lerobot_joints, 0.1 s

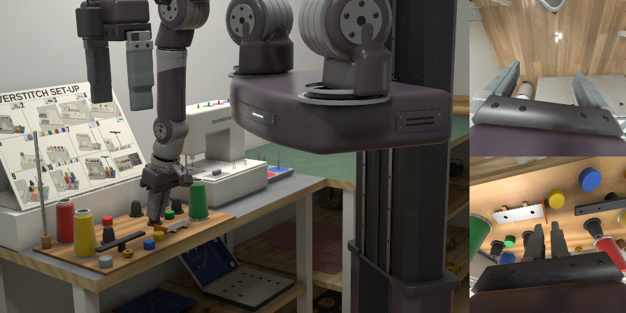R joints 55 30 89 55 -2 -12 1, 250 -454 67, 17 -23 -96, 81 59 0, 16. L joints -1 12 0 124 0 45 25, 374 181 433, 0 0 -100, -40 92 0, 94. Torso joints 937. Base. Camera 451 1006 537, -26 -94 -23, -96 27 -3
{"right_j1.pos": 54.7, "right_j2.pos": 30.5, "right_j3.pos": 89.4, "right_j4.pos": 55.0, "right_j5.pos": -2.3, "right_j6.pos": -11.9, "right_j7.pos": 1.2, "right_grip.pos": 17, "left_j1.pos": -1.3, "left_j2.pos": 11.8, "left_j3.pos": -0.2, "left_j4.pos": 123.7, "left_j5.pos": -0.1, "left_j6.pos": 44.8, "left_j7.pos": 24.7, "left_grip.pos": 100, "t1.pos": 936.8, "forward.pos": 0.0, "left.pos": 0.0, "turn_left.pos": 0.0}

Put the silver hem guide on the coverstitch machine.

{"right_j1.pos": 54.9, "right_j2.pos": 32.4, "right_j3.pos": 89.0, "right_j4.pos": 53.7, "right_j5.pos": -2.6, "right_j6.pos": -12.1, "right_j7.pos": 1.4, "right_grip.pos": 17, "left_j1.pos": -1.3, "left_j2.pos": 11.8, "left_j3.pos": -0.2, "left_j4.pos": 123.6, "left_j5.pos": -0.1, "left_j6.pos": 44.9, "left_j7.pos": 24.8, "left_grip.pos": 100, "t1.pos": 936.7, "forward.pos": 0.0, "left.pos": 0.0, "turn_left.pos": 0.0}
